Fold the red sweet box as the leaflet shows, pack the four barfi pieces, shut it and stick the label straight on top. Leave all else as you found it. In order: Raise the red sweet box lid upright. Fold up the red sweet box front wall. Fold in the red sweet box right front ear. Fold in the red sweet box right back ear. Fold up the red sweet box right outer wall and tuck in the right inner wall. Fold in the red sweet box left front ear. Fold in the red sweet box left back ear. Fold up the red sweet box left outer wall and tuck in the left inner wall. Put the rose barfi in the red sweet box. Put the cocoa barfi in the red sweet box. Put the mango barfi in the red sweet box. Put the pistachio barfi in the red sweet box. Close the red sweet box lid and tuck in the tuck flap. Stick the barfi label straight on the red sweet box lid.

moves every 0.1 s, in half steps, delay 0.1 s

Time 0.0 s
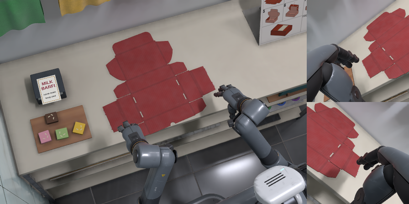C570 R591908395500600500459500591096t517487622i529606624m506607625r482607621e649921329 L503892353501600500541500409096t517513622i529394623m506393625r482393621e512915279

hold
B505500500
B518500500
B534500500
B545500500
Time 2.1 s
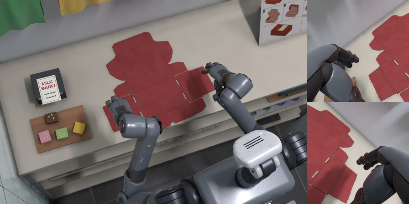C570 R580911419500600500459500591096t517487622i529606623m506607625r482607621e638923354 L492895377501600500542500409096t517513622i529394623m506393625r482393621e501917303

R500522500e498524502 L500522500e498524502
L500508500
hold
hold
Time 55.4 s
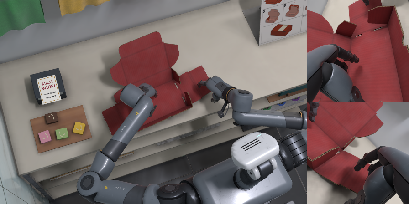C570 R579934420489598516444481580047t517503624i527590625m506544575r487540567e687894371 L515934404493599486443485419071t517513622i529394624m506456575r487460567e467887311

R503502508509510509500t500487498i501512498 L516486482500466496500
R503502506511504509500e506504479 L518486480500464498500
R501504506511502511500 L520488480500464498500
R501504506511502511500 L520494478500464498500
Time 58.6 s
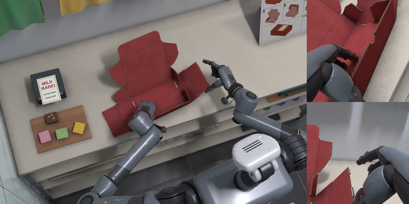C570 R577924434437573527499464593075t515483620i529605623m506544575r487540567e683909351 L520944392507599492482493402074t518513622i530388621m506456575r487460567e467891294

R467516528469486512500t503509503 Li498522506
R466516532471484511500 Li498523507
R466514532473482511500t502503501 L497538488i497524507
R466514532473480511500 Li497524507
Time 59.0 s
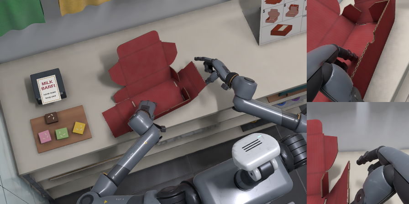C570 R570927439429570503489485598067t517491623i529605623m506544575r487540567e683903365 L520944393507599492482493402073t517512622i530390622m506456575r487460567e467891294

R468512532475482511500t501500500 Li498525506
R480508522485490508500t501499500
Rt501498499 Li498524506
R498500500t501498499
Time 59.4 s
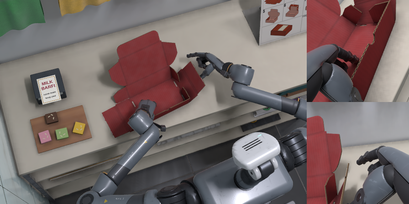C570 R565928444425564485479498598068t517490623i529605623m506544575r487540567e682894378 L520944393507599492481494402071t516513622i529394623m506456575r487460567e467891294

Rt501498499 Lt501500500i498523505
Rt501497499
hold
R494502503t501497499
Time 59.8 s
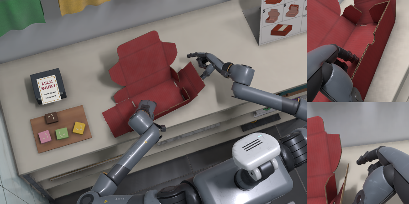C570 R565928443425564486479497598069t517489622i529605623m506544575r487540567e682894378 L520944393507599492481494402071t517513622i529393623m506456575r487460567e467891294

Li498525506
R494502503 Li498526506
Rt501500499
Rt502501500 Li497527506
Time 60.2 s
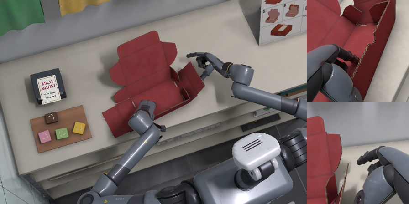C570 R565928443425564486479497598070t517487621i529605623m506544575r487540567e682894378 L520944393507599492481494402072t517513622i529393623m506456575r487460567e467891294

Rt502504501 Lt499499499
Rt502505502
Li497527505
R488504503494496499500 L496540482t500498500
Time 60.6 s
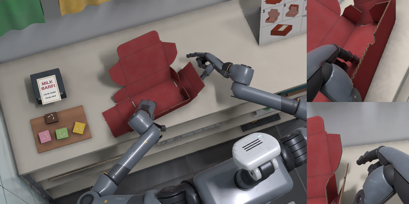C570 R565928443425564486479497598068t518490622i529605623m506544575r487540567e682894378 L520944393507599492481494402070t517512621i529394623m506456575r487460567e467891294

R473510509482484500500 L496540486t500497501i497527505
R465516514476478499500t501501500 Lt500496501i497528505
R466516518473478497500
R468516518473478497500 L494540487i497528505
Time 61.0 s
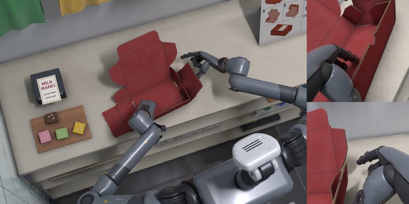C570 R560930444427562471469508595066t518492622i529605623m506544575r487540567e679885388 L520944393507599492482494402068t517510621i529394623m506456575r487460567e467891295

R468514516474478499500e449476548 Li497528505
R463512508474478499500e445516531
R461504497480474498500 Lt501500500
R461498491488474497500 Li497528505
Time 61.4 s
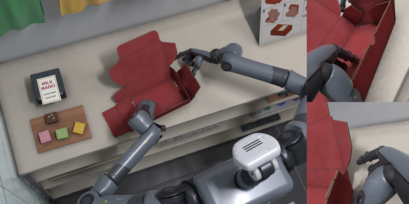C570 R554932446434554448454526585066t518491622i529605623m506544575r487540567e668879399 L520944393507599492481494402066t517508622i529394624m506456575r487460567e467891295

R462496488492474497500 Li497528505
R472494483492480497500
R494492470493500495500t501500500 Lt499500500
R517492456493518493500
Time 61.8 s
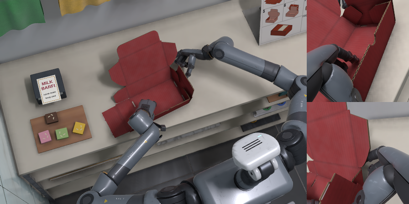C570 R547931441446550432440533573066t518492622i529605623m506544575r487540567e658883403 L520944394507599492481494402066t518508622i529395624m506456575r487460567e467891295

R524492451489522493500
R517494460487516493500
R506500479491508495500
hold
